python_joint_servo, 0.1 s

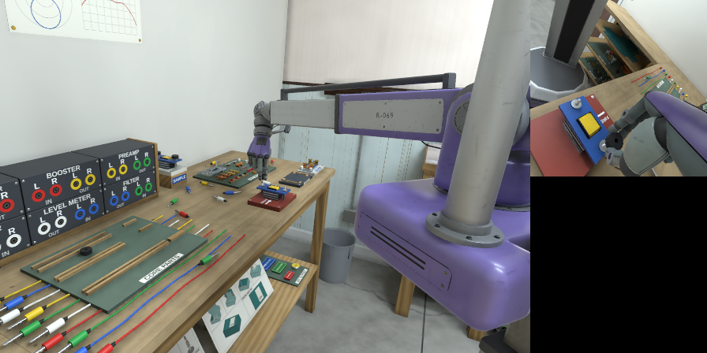R joints -7 82 315 21 -112 -143, 732 129 89, 1 0 -100, -88 47 -1, 16, tips 13 30 122, 24 61 122, 7 62 123, -8 28 64, -17 31 56. Torso joints 701. Base. Camera -312 568 466, 87 -37 -32, -38 -92 5
arm.servo_j([-0.115, 1.433, 0.315, 0.372, -1.947, -2.491])
arm.gripper.move(0.016)
arm.move_thumb(0.013, 0.030, 0.122)
arm.move_index(0.024, 0.061, 0.122)
arm.move_middle(0.007, 0.062, 0.123)
arm.move_ring(-0.008, 0.028, 0.064)
arm.move_little(-0.017, 0.031, 0.056)
torso.move(0.701)
base.move(0.000, 0.000, 0.000)

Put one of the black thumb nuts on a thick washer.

arm.servo_j([-0.115, 1.428, 0.315, 0.371, -1.942, -2.493])
arm.gripper.move(0.001)
arm.move_thumb(0.018, 0.053, 0.113)
arm.move_index(0.022, 0.050, 0.120)
arm.move_middle(0.006, 0.051, 0.118)
arm.move_ring(-0.008, 0.028, 0.063)
arm.move_little(-0.017, 0.031, 0.057)
